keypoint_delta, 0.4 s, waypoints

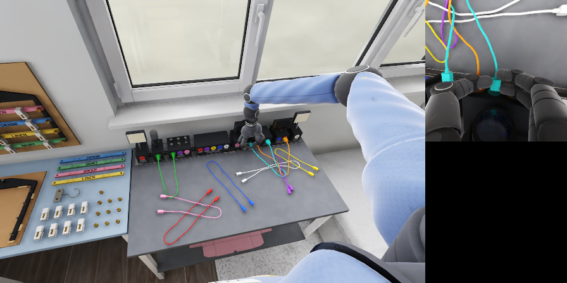R 256 909 778, 17 98 -2, -96 16 -23, 9, tips 0 -18 159, 15 9 162, -15 17 161. Base. Head -16 49. Camera 961, 3 75 66, 100 -3 0

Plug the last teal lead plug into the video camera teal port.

R504499510480504496496499500t500521487i500480486m500480489 B500500500
